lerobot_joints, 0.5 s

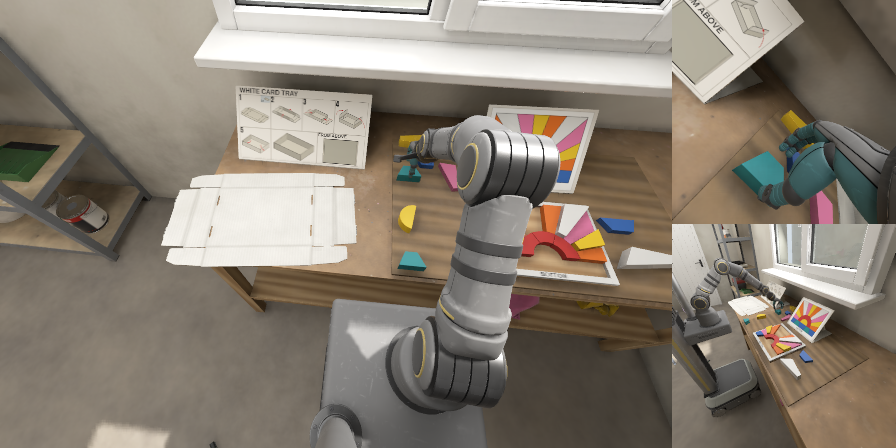R joints 4 39 3 95 -3 9 1, 605 -1 60, 0 0 -100, 100 -1 0, 51, tips 12 8 104, 17 71 106, 4 72 105. Torso joints 475. Base. Camera 7 165 692, 51 5 -86, 10 -100 0
{"j1.pos": 4.2, "j2.pos": 39.2, "j3.pos": 3.0, "j4.pos": 94.6, "j5.pos": -3.4, "j6.pos": 9.1, "j7.pos": 1.0, "grip.pos": 63, "thumb_x.pos": 12.4, "thumb_y.pos": 8.1, "thumb_z.pos": 104.4, "index_x.pos": 17.4, "index_y.pos": 70.7, "index_z.pos": 105.7, "middle_x.pos": 3.6, "middle_y.pos": 71.8, "middle_z.pos": 105.2, "t1.pos": 475.4, "forward.pos": 0.0, "left.pos": 0.0, "turn_left.pos": 0.0}

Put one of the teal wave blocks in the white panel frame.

{"j1.pos": 3.9, "j2.pos": 41.5, "j3.pos": 2.7, "j4.pos": 94.3, "j5.pos": -3.4, "j6.pos": 7.1, "j7.pos": 1.2, "grip.pos": 63, "thumb_x.pos": 12.4, "thumb_y.pos": 7.9, "thumb_z.pos": 104.4, "index_x.pos": 17.5, "index_y.pos": 71.2, "index_z.pos": 105.7, "middle_x.pos": 3.6, "middle_y.pos": 71.8, "middle_z.pos": 105.2, "t1.pos": 475.4, "forward.pos": 0.0, "left.pos": 0.2, "turn_left.pos": 0.0}
